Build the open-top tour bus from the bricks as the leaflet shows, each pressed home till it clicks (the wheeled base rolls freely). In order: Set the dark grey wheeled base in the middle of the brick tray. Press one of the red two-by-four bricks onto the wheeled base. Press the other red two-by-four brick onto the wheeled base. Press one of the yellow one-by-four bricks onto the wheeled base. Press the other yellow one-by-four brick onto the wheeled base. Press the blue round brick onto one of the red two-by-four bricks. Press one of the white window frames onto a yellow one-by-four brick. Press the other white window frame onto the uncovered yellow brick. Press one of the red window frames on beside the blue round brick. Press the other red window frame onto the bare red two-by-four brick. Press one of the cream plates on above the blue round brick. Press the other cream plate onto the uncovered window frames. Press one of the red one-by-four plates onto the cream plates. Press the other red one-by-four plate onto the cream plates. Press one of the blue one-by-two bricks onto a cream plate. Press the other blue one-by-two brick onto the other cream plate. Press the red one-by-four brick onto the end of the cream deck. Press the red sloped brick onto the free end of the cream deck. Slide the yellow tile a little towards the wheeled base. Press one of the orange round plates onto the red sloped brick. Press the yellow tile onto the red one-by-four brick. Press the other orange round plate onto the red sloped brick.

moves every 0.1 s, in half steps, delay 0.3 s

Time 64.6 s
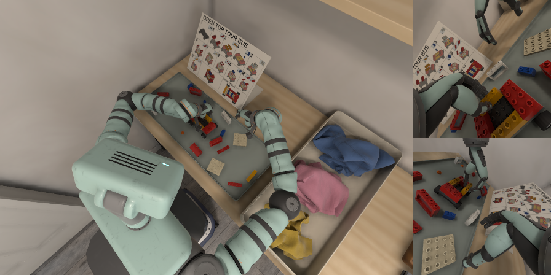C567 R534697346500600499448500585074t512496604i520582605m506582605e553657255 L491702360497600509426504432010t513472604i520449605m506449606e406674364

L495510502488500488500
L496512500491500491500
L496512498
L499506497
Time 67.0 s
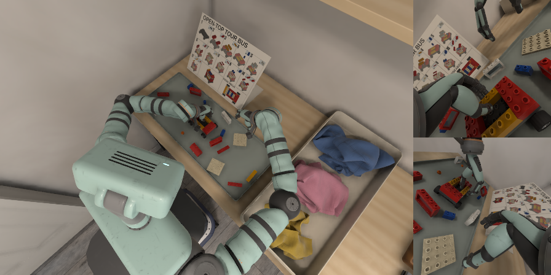C567 R534697346500600499448500585074t512496604i520582605m506582605e553657255 L491707360502600503427504432017t512476604i520446605m506447605e401678362

L500468504500504500500
L498458514500510500500
L495464540499520502500e483484503
L494476566497528501500
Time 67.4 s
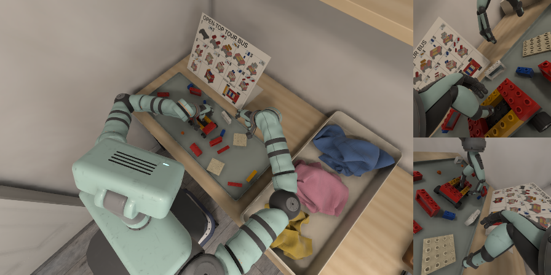C567 R534697346500600499448500585074t512496604i520582605m506582605e553657255 L491706360502600503427504432025t512480604i520442605m506442605e402677362

L493492578497532501500
L492504580499532502500
L493518576499532502500
L493530567502532501500
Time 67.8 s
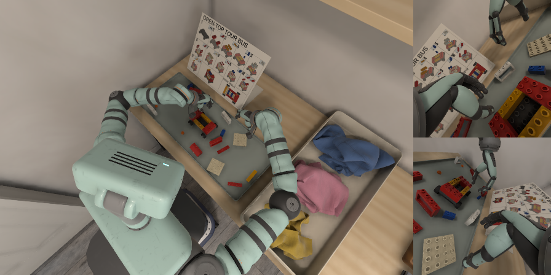C567 R534697346500600500448500585074t512496604i520582605m506582605e553657255 L490699369502600502418502443025t512480604i520442605m505442605e398672363

L496536547502528501500
L498534523502522501500
L499520506502514501500
L498504499
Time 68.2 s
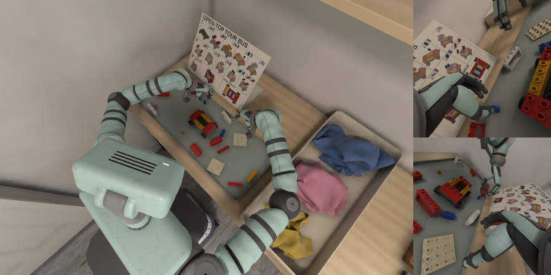C567 R534697346500600500448500585074t512496604i520582605m506582605e553657255 L489704387501600500405501468025t512480604i520442605m505442605e396674363

hold
hold
L499512497
L499528497
